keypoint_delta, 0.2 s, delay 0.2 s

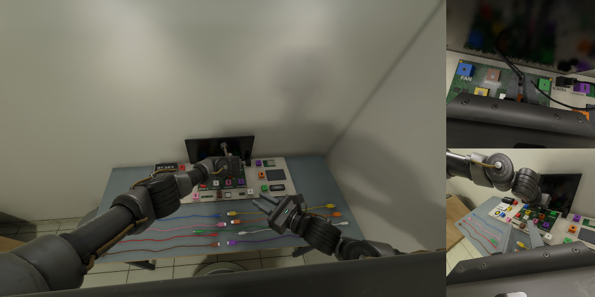R 125 605 251, -67 37 64, 69 1 72, 29. L 20 764 505, -5 81 58, 100 1 7, 11. Base. Head -5 52. Camera 827, 0 79 62, 100 0 0

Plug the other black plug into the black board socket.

R500501502501500500501500500 L498514502492502496513503498 B500500500
